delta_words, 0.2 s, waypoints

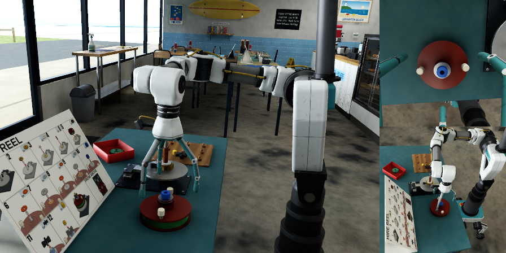R -47 433 841, 0 100 0, 68 0 74, 160, tips 0 -87 199, 75 43 200, -74 43 199. Base. Camera 540, 1 29 96, 100 -5 0

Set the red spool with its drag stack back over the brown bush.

R down 14 near 1 tipaway 0 open 1t500500500i500500500m500500500 B501500500
